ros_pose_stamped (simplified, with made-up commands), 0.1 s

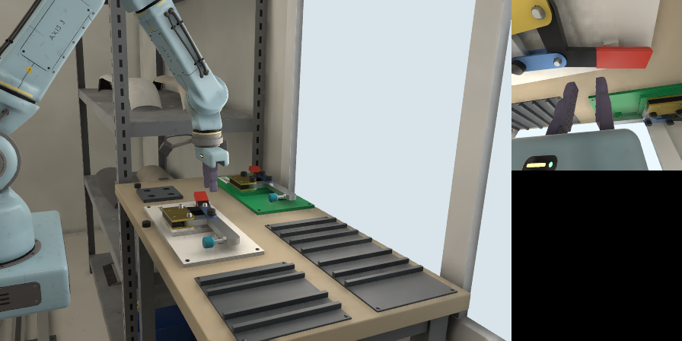R 496 76 69, 3 0 -100, -1 100 0, 26. Base. Camera 160 -897 352, 41 88 -24, 91 -42 3
pose: {position: {x: 0.4964, y: 0.0762, z: 0.0689}, orientation: {x: -0.003, y: 1.000, z: 0.000, w: 0.017}}
gripper: {position: 0.0260}
base: {forward: 0.0000, left: 0.0000, turn_left: 0.000}

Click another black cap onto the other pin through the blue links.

pose: {position: {x: 0.5152, y: 0.1343, z: 0.0657}, orientation: {x: -0.003, y: 1.000, z: 0.001, w: 0.017}}
base: {forward: 0.0000, left: -0.0001, turn_left: 0.000}
